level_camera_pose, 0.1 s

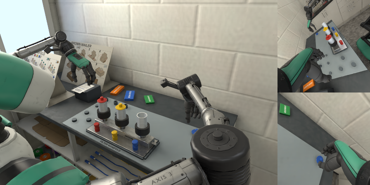R 206 466 680, 0 100 0, 57 0 82, 29, tips 15 25 125, 21 69 126, 4 68 125, -13 69 121, -27 71 109. L -285 376 877, 0 100 1, -91 0 42, 70, tips 15 -4 125, 21 -89 125, 4 -90 126, -13 -90 122, -27 -90 109. Base. Camera 564, -1 45 89, 100 2 0
R552616420500600500557500582029t500500500i500500500m500500500r500500500l500500500 L429594469500600501409500542070t500500500i500500500m500500500r500500500l500500500 B500500500

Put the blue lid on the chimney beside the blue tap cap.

R559623420500600500557500582028l499500500 Lt500499500i500499500r500499500l500499500
